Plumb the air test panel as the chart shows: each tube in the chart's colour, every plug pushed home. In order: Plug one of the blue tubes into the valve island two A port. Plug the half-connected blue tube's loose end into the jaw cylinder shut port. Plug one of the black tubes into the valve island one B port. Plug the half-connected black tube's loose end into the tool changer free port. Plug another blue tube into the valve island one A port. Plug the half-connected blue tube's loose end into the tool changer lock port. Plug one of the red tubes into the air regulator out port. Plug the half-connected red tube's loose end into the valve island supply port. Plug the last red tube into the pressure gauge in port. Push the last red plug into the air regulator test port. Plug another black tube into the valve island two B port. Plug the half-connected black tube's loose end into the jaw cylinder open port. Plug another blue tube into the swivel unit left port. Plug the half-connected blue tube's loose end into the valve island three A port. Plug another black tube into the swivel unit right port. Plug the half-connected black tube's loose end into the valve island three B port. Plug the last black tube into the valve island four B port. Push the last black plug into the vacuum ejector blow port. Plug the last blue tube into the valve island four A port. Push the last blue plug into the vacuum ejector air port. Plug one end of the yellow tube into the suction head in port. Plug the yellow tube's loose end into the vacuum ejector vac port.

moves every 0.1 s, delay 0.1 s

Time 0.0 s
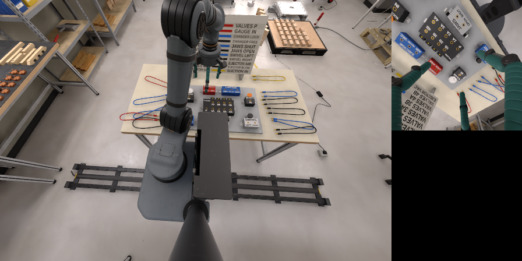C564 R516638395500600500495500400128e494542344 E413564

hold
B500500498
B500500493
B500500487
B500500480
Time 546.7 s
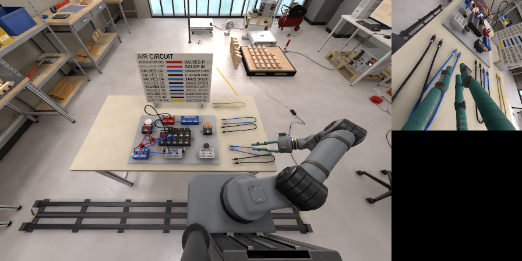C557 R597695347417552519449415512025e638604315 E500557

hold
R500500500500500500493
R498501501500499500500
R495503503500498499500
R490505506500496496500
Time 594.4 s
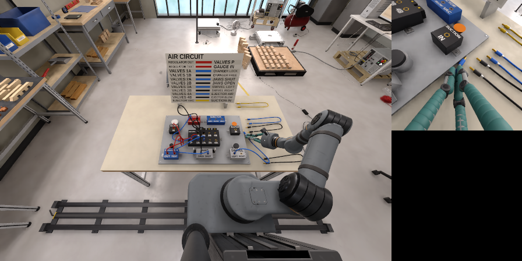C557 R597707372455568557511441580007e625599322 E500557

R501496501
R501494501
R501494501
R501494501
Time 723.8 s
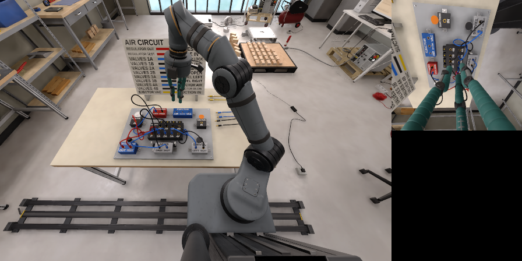C557 R479612370487599493570504428024e527559335 E500557

R520505507488514502500
R519506507488514502500
R517506507489514502500
R518505506489515502500
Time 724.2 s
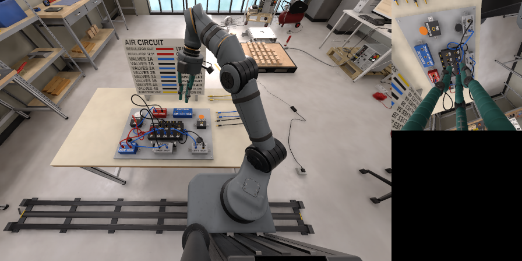C557 R488614373479595478551491414024e536562343 E500557

R519505506489515502500
R519506507489514502500e518511513
R519506507489514502500
R519506507489514503500
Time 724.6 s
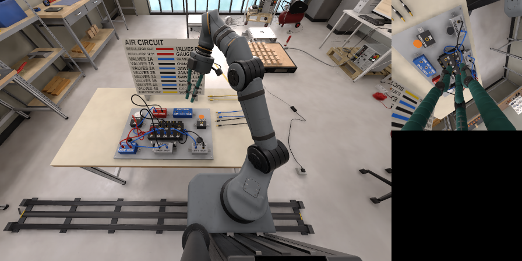C557 R495616376471591469534479408024e541565347 E500557

R519506506489514503500
R518506506489514502500
R518505507489515502500
R519506507489515502500
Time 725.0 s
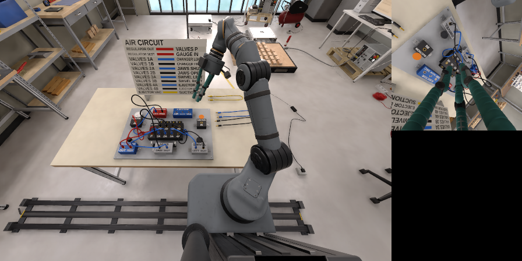C557 R503619378461583461515464408024e550569352 E500557

R519505507489514502500
R519506507489514502500
R518506507489514503500
R519506506489514503500
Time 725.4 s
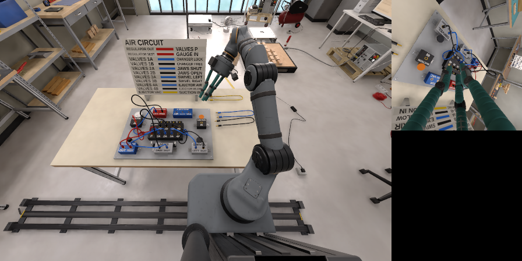C557 R512621382449575458496449414024e559573355 E500557

R520505506489515502500e523512504
R519506507489515502500e523513502
R518506507489514502500e521511501
R519506506489514502500e522511500
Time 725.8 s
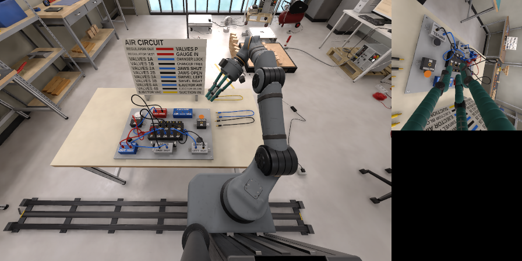C557 R520624384437566458480435427024e569578356 E500557

R519506506489514502500
R520505506490514503500
R519506507489515503500
R519506507489515502500
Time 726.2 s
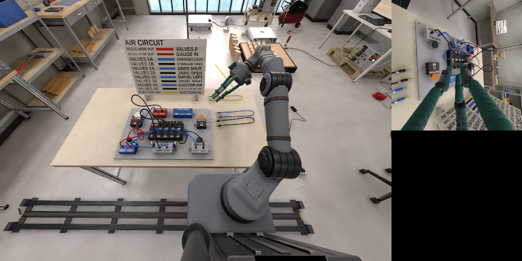C557 R528626387427557462469423444024e578582356 E500557

R519506506489514502500
R519506506489514502500
R519506506489515502500
R519507506490514502500
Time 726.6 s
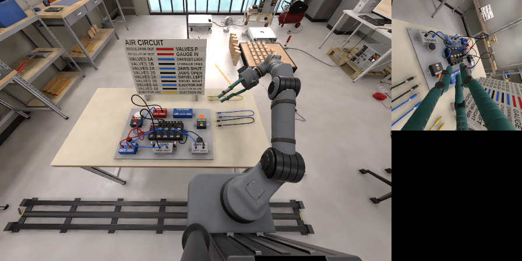C557 R536629390418548470462414466024e587586354 E500557

R518509506490513502500
R515516505491512502500
R512524504494509501500
R508532502496506500500
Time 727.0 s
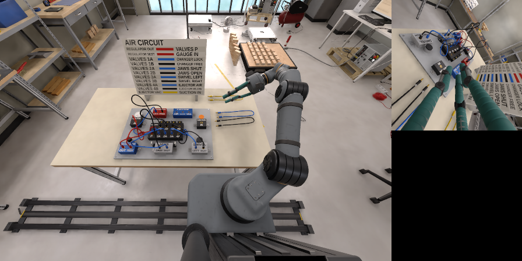C557 R544634393411542481460409488024e595589351 E500557

R504540502e505524502
R501546501
R500547500
R500545500
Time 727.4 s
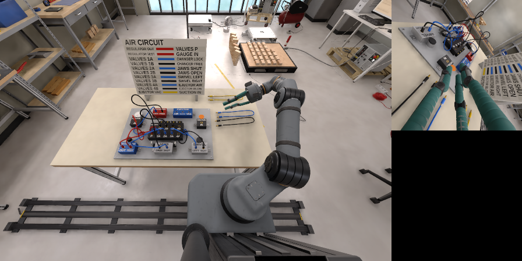C557 R546650393410541483460409493024e597599353 E500557

R501542500
R501536500
R500530500
R500521501
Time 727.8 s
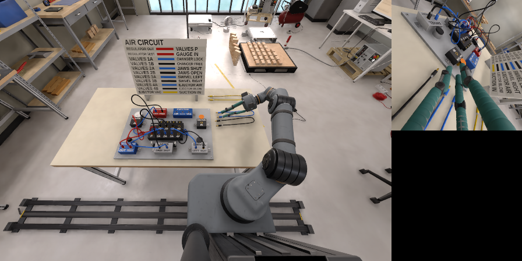C557 R546668393410540483460409493024e598611355 E500557

R500514501
R500507500
R500502500500501500500
hold
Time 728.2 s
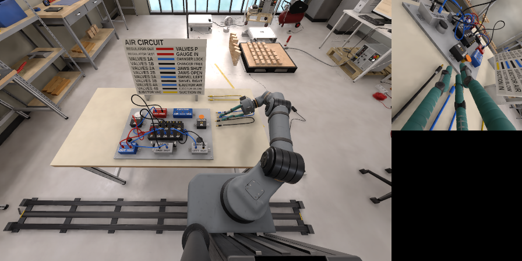C557 R546675393410541484460409493024e597616356 E500557

hold
hold
R500502497
R501505494
R501508490500501501500
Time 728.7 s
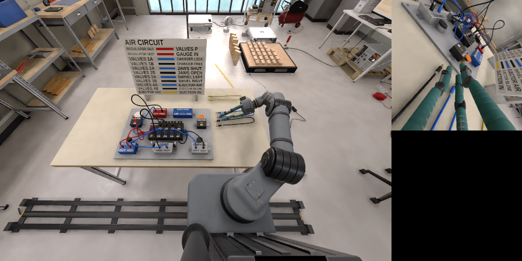C557 R546676392410541484460409493024e598615355 E500557

R500510487
R500512486500502501500e505502489
R500514488
R501516492
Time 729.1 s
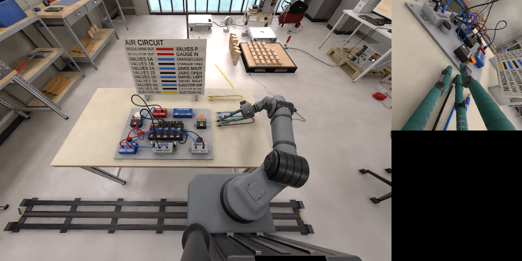C557 R546682387409539486461408494024e600619352 E500557

R500516497
R500512500
R500510499
R500507499
